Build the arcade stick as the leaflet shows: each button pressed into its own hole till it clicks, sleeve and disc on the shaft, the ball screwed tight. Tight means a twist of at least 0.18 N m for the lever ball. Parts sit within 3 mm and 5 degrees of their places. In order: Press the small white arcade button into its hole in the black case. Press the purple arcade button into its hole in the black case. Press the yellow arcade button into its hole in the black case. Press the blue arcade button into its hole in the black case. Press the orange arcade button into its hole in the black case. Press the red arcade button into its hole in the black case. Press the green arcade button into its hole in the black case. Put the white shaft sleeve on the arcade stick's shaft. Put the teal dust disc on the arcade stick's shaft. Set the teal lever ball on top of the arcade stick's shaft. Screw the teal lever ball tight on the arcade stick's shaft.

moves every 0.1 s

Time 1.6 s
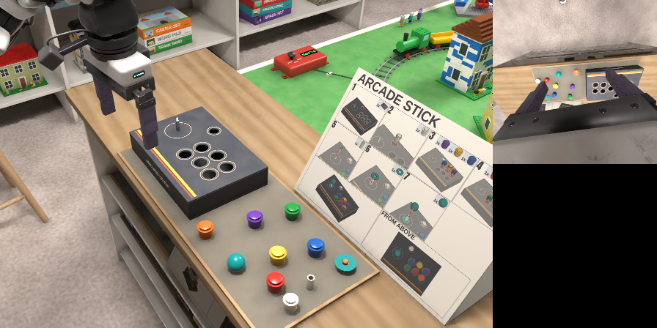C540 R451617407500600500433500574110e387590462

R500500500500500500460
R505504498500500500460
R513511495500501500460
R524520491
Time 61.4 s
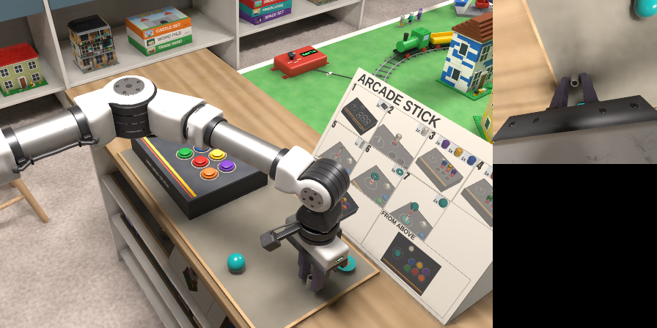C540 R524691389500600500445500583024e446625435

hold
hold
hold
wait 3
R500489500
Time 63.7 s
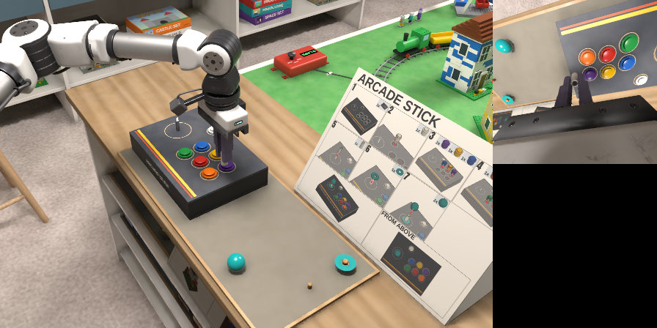C540 R483666451500600499444501583013e396613467

R469494546
R469495546
R469495546
R469496547
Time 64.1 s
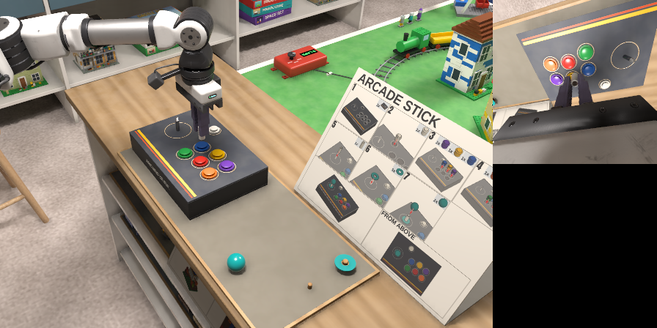C540 R471664470500600499444501583013e382613470

R469498546
R469501545
R470504543
R476507535
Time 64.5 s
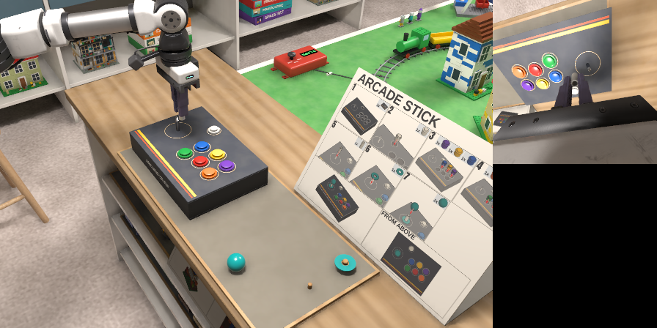C540 R459665488500600499444501583013e371614470

R484507524
R492505512
R497502505
hold
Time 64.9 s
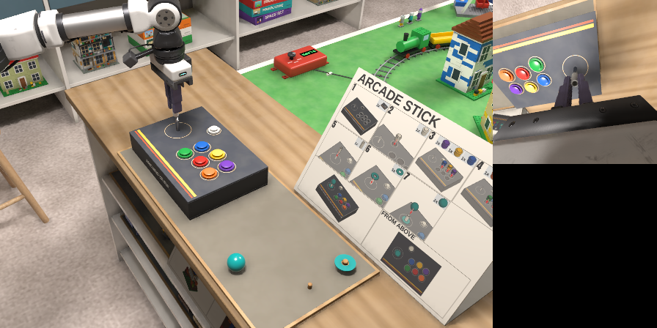C540 R456666493500600499444500583013e368615470

hold
R501504500
R501508500
R501511501
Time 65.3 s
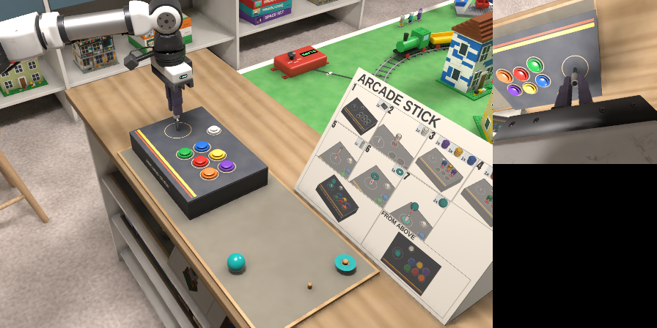C540 R456669493500600500444500583013e368616470

R500512500
R500516500
R500519500
R500518500
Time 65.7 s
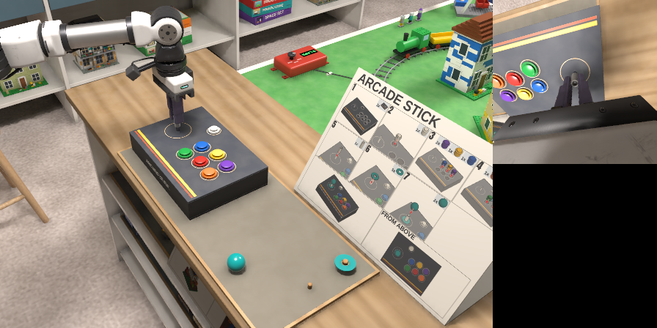C540 R456675493500600499444500583013e368619471

R500513500
R500507500
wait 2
R500501500500500500514
R500501500500500500511
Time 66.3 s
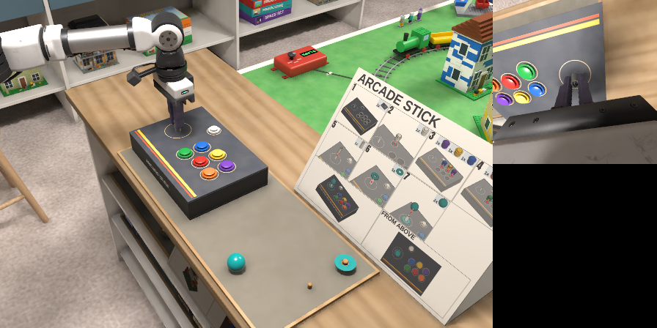C540 R456678493500600500445500583013e368620471

hold
hold
hold
hold
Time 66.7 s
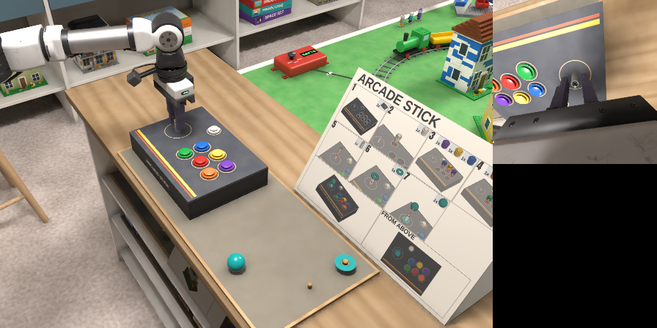C540 R456678493500600500444500583024e368621471

hold
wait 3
R500489500500500500524
R501478499
R506467494
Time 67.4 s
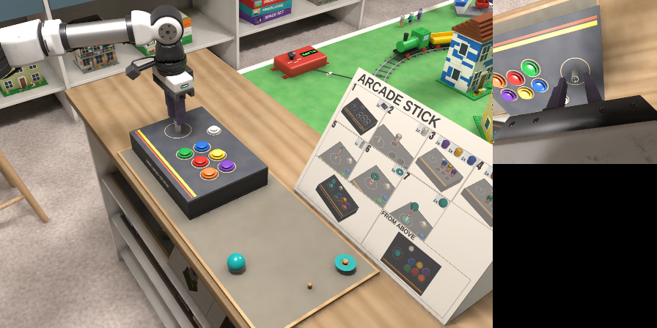C540 R456672493500600500444500583039e368618471

R512465487
R523470475
R533479465
R539490459
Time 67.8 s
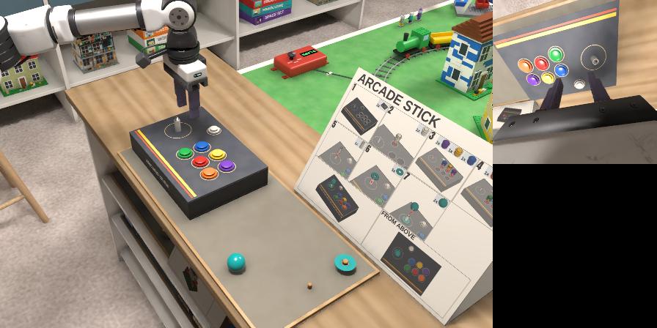C540 R466661482500600500444500583048e375612470

R541497458
R541502458e539502496
R541505458e539506495
R540508458e539504493
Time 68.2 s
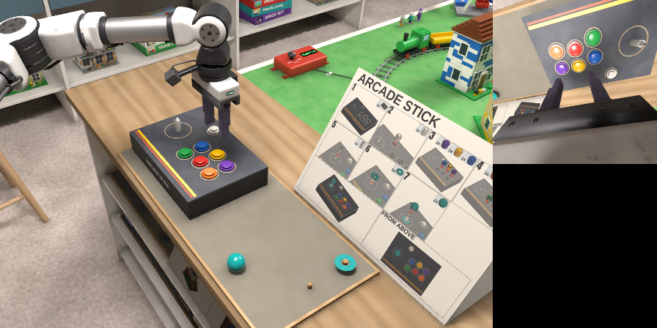C540 R483662465500600500444500583048e391612468

R540509458e540504491
R540511458e542503488
R540512458e541505486
R540513459
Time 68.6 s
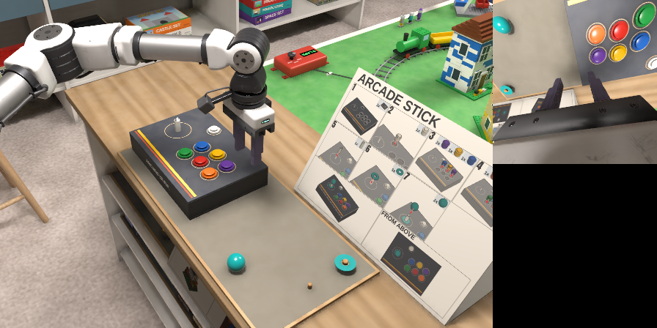C540 R499667447499600500444500583048e408613464

R539513459
R539514459
R539515459
R539515459
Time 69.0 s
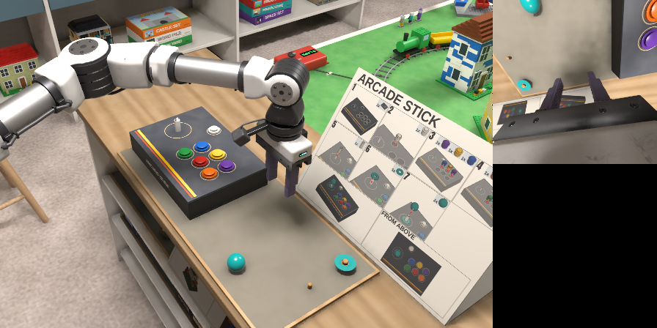C540 R515673430499600500444500583048e425616454

R539515459
R539515459
R539516459
R539517459
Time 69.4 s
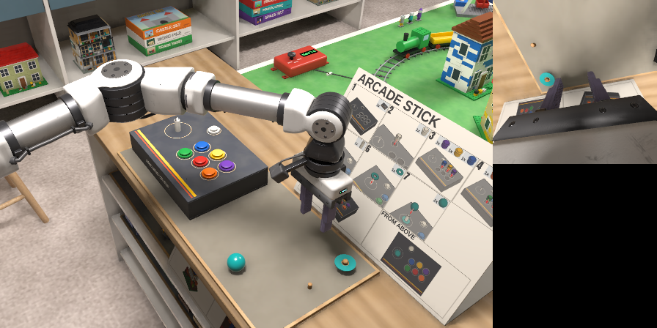C540 R530679413499600500444500583048e441620440

R537516461
R530513468
R522509477
R512504489
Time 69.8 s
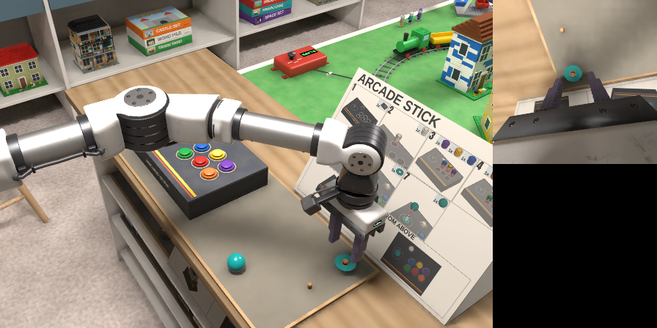C540 R542684401499600500444500583048e453623424

hold
R500500501
hold
R500501500
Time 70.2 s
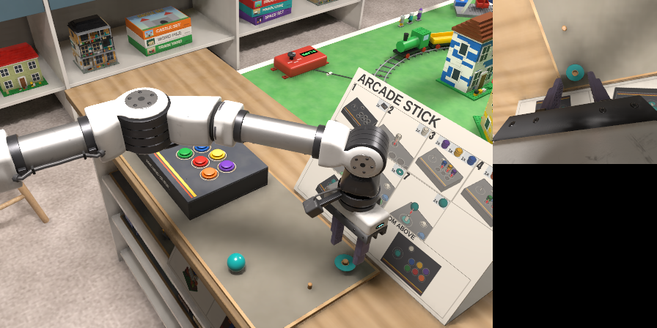C540 R542684401500600500445500583048e454623422

R500508501
R501516501
R501520501
R500518500
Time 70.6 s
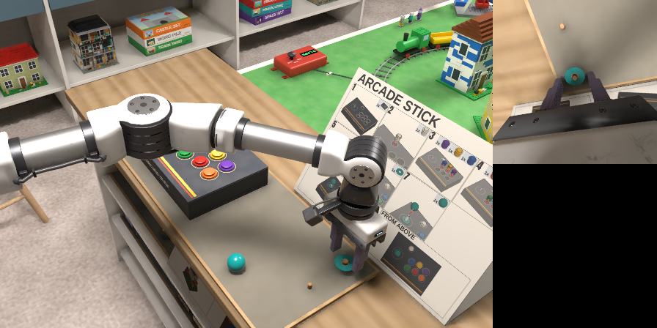C540 R542690401500600500445500583048e454626422

R500511500
R500505500
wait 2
R500500500500500500460
R500500500500500500460
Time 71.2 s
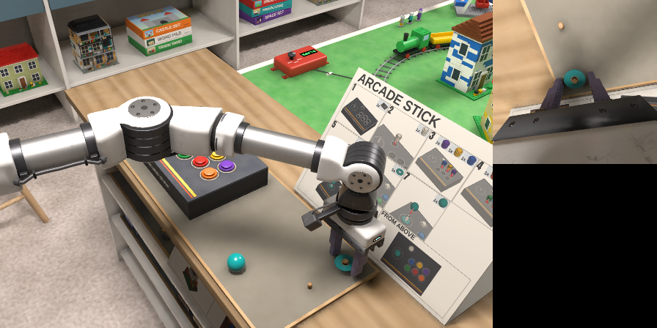C540 R542692401500600500445500583048e454627422

R500500500500500500460
hold
R500500500500500500460
R500500500500500500490
R500500500500500500490
R500500500500500500490
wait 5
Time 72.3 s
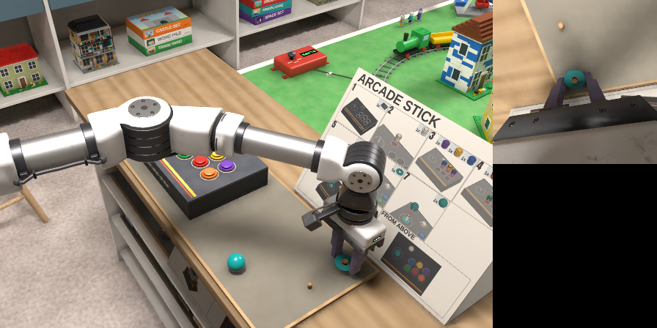C540 R542692401500600500445500583039e454627422

R500492500
R498484501
R491477509
R483476518
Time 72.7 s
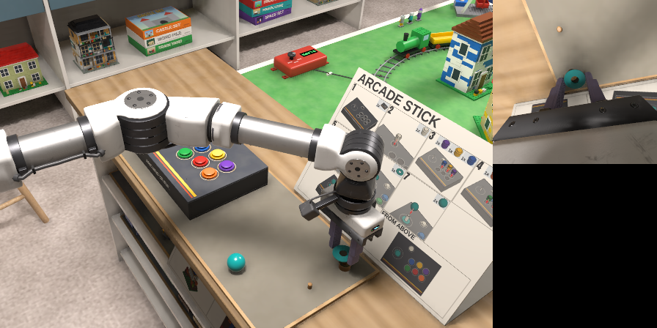C540 R540686403500600500445500583039e453625424

R473477529
R466480536
R462482540
R461483540
